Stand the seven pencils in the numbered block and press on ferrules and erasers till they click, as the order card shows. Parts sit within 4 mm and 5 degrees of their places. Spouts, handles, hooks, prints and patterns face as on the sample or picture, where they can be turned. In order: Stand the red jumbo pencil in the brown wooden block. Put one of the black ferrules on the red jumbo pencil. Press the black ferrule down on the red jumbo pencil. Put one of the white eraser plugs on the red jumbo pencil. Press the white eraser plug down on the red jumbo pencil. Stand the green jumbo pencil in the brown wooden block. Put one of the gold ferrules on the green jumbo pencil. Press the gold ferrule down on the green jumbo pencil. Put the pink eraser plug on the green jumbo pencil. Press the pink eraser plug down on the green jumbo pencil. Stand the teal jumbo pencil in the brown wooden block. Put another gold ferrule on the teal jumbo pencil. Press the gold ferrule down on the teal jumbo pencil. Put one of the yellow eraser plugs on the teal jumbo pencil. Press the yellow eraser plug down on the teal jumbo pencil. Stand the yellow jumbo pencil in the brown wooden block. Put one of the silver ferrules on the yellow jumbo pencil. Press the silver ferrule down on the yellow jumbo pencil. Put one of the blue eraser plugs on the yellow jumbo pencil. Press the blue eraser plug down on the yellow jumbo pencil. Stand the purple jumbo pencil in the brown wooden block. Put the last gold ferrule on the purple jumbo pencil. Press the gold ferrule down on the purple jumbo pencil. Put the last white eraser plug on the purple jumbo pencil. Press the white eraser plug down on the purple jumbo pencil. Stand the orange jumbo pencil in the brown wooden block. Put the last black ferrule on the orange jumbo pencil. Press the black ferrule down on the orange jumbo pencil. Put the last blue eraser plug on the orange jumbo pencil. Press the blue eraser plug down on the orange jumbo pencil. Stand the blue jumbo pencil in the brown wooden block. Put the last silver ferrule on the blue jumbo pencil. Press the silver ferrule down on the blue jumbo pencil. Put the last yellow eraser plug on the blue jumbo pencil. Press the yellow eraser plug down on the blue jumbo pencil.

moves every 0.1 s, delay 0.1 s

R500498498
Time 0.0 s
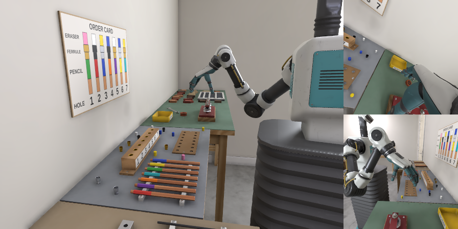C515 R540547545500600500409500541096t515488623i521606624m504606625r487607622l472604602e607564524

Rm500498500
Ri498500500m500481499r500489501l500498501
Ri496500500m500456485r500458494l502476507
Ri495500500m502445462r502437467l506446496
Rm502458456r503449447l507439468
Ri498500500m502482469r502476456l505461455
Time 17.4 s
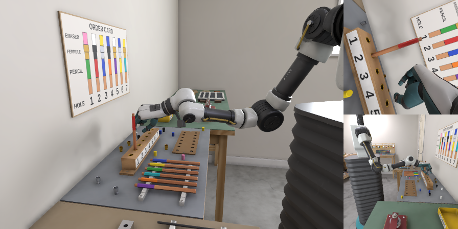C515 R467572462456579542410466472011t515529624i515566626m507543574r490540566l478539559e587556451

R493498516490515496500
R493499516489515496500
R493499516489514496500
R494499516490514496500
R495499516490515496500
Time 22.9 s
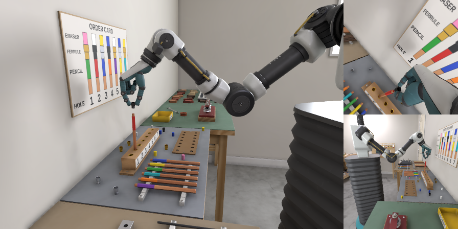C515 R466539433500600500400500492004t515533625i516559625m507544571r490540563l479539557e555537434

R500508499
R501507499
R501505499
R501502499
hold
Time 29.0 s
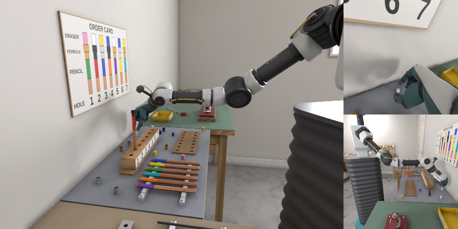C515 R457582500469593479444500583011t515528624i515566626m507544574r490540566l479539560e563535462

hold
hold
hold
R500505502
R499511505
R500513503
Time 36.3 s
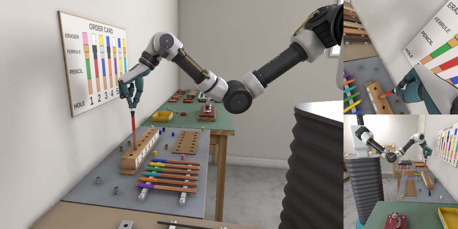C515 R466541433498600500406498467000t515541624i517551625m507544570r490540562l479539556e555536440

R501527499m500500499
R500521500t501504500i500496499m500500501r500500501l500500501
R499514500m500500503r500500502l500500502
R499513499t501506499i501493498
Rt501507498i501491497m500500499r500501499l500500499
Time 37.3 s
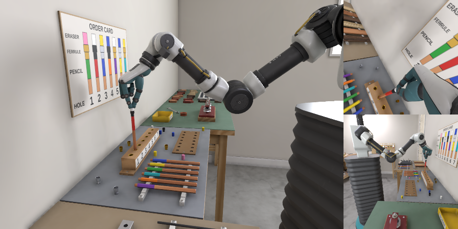C515 R466540433498600500406498467000t514544624i516554626m507544568r490541561l478540555e555536440

R503492494499497499500t501507498r500501498
R506490490498494500500t501507498i501493498
R513497485498490500500t501503498i500497499m500500502r500500501l500500501
R518507483497486500500t501497499i499505500m500500506r500498503l501499504
R521517483496483500500t501492499i498510500r500499503l500499503
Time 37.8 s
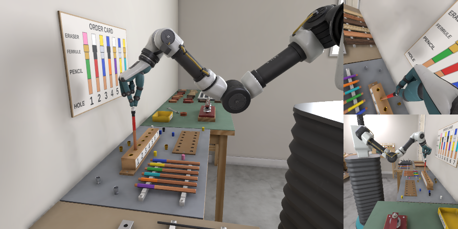C515 R468539429500600498409499459000t514541625i517551626m507544566r490542559l479541553e554536440

R522520484496482500500t500492500i498512501m499500506
R523522485496482499500t500494500i499508499r500500502l500500502
R522521486496483499500
R520521487495483499500m500500501r500500502
R517521488495483499500r500500502l500500502
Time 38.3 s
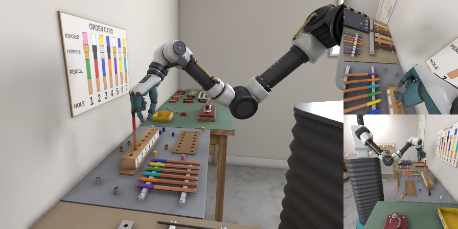C515 R479550421502600491427496432005t515532624i515561625m506544574r490541563l479540558e563543446

R514522491495483499500r500500502
R513524493494483498500
R514524494494483498500l500499501
R515524495494483499500
R517525495494483499500
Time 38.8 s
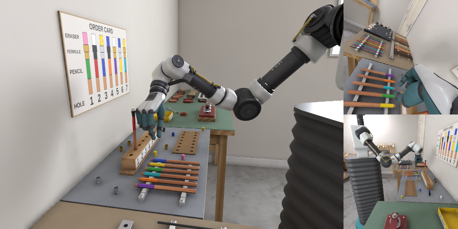C515 R487563416509598483452490413006t515532624i515561625m506544575r490541565l478540560e567545449

R519525495494484499500
R519525494494485500500
R517525494495487500500
R511521495497491500500
R506516496
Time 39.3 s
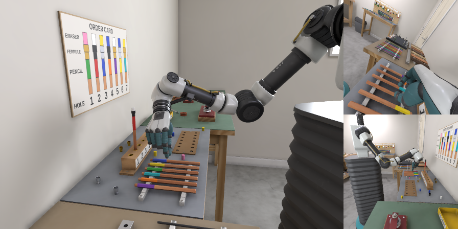C515 R496577413516596476478480405006t515532624i515561625m506544575r490541565l478539560e570547450

R503508497500499500500
R502502498
hold
hold
R500505498
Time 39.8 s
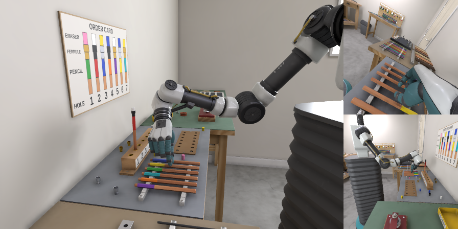C515 R498582412517596476482479404006t515532624i515561625m506544575r490541565l478539560e570547448

R500512496
R500513495
R500510496
R501506497
R501502499t500504500i500496500
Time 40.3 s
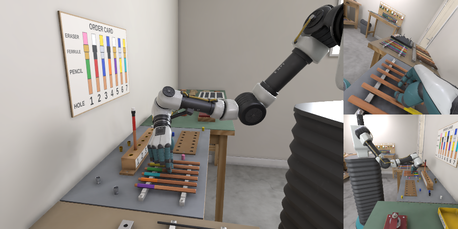C515 R497588410517596476482479404006t515532624i515561625m506544575r490541565l478539560e570548445

R501500500
R501499499t500504500i500496500
Rt500501500i500499500
Rt500504498i501495498m500500499l501500499
Rt501508497i502491497m500500497r500500497l501500497
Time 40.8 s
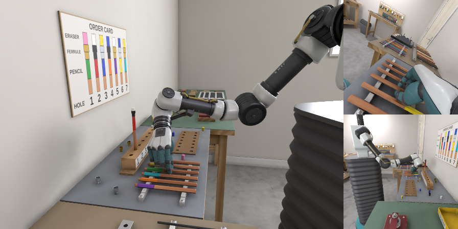C515 R497589410517596476482479404001t515535624i516558626m506544574r490541565l478539560e570548445

hold
R501497500i501493498m500500497r500500497l501500497
R502490501t500506499i500495498m500500497r500500497l501501497
R501483503t500505499m500500497
R498480504501500503500i500496499m500500497r500500497l500500498
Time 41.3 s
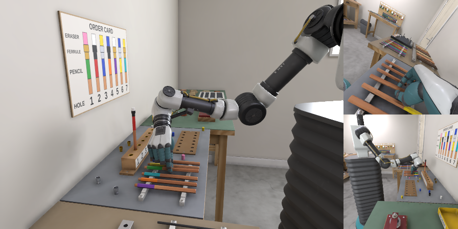C515 R497587411517596476482479404000t515536624i516557625m506544570r490541561l479539556e570548446

R493479504501500507500t501504499m500500497r500501498l500500498
R488481504502501512500m500500497
R484482504503502516500r499501499l500501499
R482483504503503518500
R482485504503503518500
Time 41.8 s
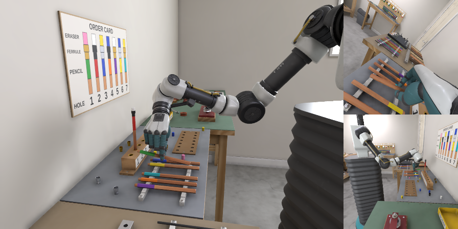C515 R490577414497598480484479404000t515536624i516557625m506544566r490541559l479540553e570547449

R483487504503503518500
R483487503504502518500i501496499m500500501r500500501l500500501
R484487503504502518500
R486487502504503518500t500503499
R488488503504503518500
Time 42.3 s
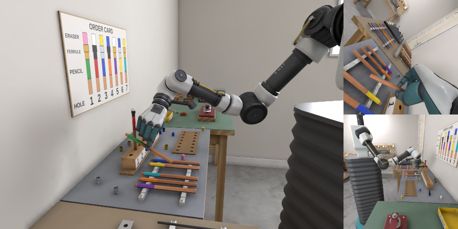C515 R479571416464592487486481403000t515536624i516558626m506544567r490542559l478540554e573549451

R490488503504502518500
R492489503504502518500t500505499i500495498
R493488502505503518500
R495488502505503518500
R496487502505503517500
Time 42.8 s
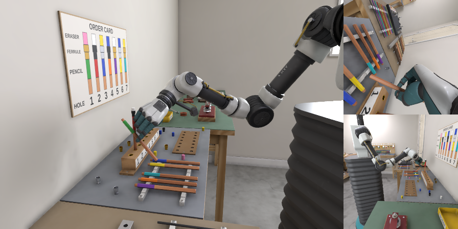C515 R473564419435576496487484402000t515535624i516557625m506544567r490542559l478540554e579552451

R497486502505503517500
R498486501506503517500
R498486501506503517500
R498487500506503518500
R496490500507503517500
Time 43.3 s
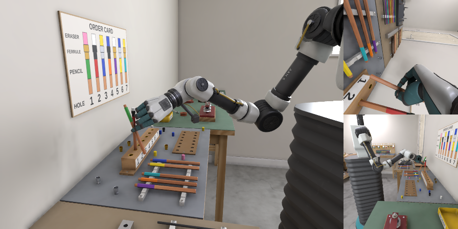C515 R470557421415552507486490402000t515536624i516557625m506544567r490542559l478540554e587556449

R495492500508503516500
R494495500508503516500
R494499500507503514500
R496505500505502510500t502505499
R499509500503501505500
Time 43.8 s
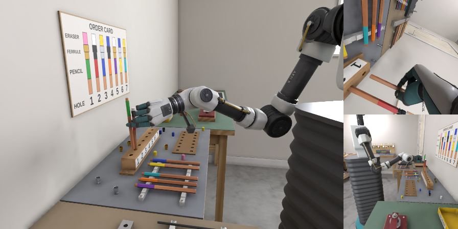C515 R466554422405525517482499402000t515536624i516557625m506544567r490542559l478540554e592559443

R501506500501500502500
hold
hold
hold
R499500499501500500500
R499502500502500500500
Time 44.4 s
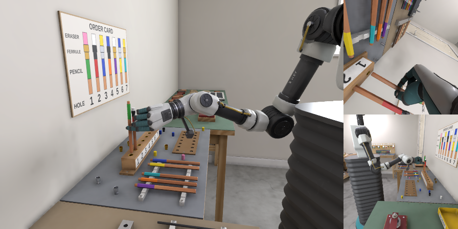C515 R466556422404521518482500402000t516536624i516557625m506544567r490542559l478540554e593560443

R499503500
R500504500
R501504499
R501504499t500505498i501496499
R501502499
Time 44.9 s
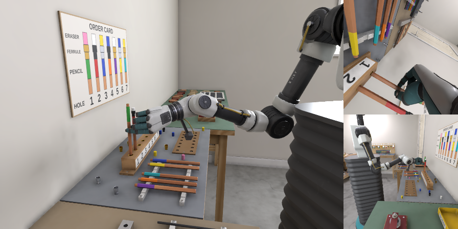C515 R465559422404521518482502402000t516536624i516557625m506544567r490542559l478540554e593560443

R501500499
hold
hold
R501505499
R501511499
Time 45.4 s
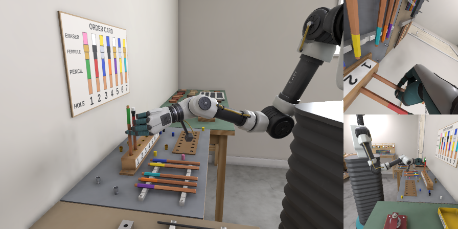C515 R465560422404521518482502402000t516536624i516558625m506544567r490542559l478540554e593560442

R501514499
R501514499
R501513499
R501511499t499503500i500496499
R501506499t500501500i500499500
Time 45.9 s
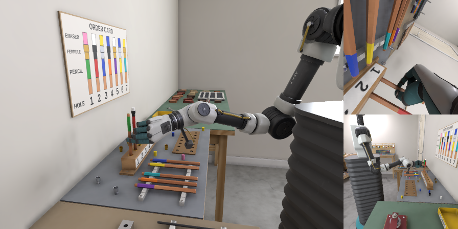C515 R465567422404521518482502402000t516536624i516558625m506544567r490542559l478540554e595560442

R501502499t500499500i500501500
Rt500497500i500503500
Rt501495500i500505500
Rt500494500i499507500m500499503r500500502l500500502
Ri499505500m500498504r500498503l500500503
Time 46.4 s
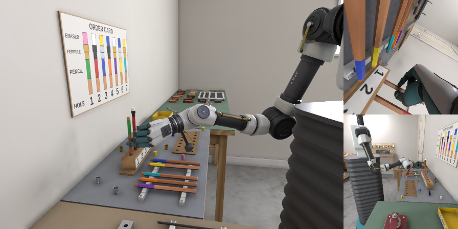C515 R466569422404521518482502402005t516533624i516561626m506544567r490542559l478540554e595560442

R501498499m500499504r500498504
R509498498m500499503
R518498497500500499500m500500502r500500502l500500502
R520499500499500496500m500500502r500500502
R518501505498500492500m500501502
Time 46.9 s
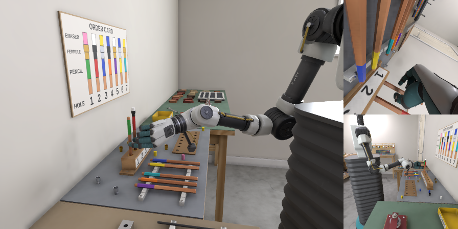C515 R469570422404522518482502402010t516529624i515566626m506543572r490540564l478540557e598561442

R514502512496500488500r500501502l501499501
R509502517494501484500l501499501
R507502519494502482500
R506502520494502482500
R506502519495502482500
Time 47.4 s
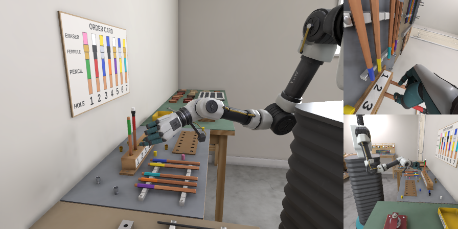C515 R476572429412545517480498402011t516529624i515566626m506543574r490540566l479539559e600559452

R506501519495503482500
R506500519495503482500
R506501519495503482500
R507501518495503482500
R507500518495504481500
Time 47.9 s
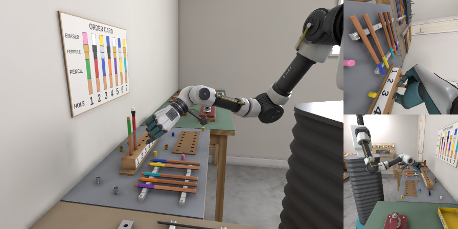C515 R480575439433573514475496403011t516529624i515566626m506543574r490540566l479539560e594551466

R508500519495504481500
R508500519495504482500
R509500519495504482500
R509500519495504482500
R510500519495504482500
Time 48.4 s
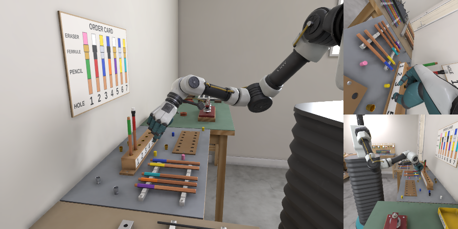C515 R486577450463592510466496406011t516529624i515566626m506543574r490540566l479539560e587543475

R510501519495504482500
R510502518495505483500
R510504516495504485500
R508507511497503489500
R505509506498502494500
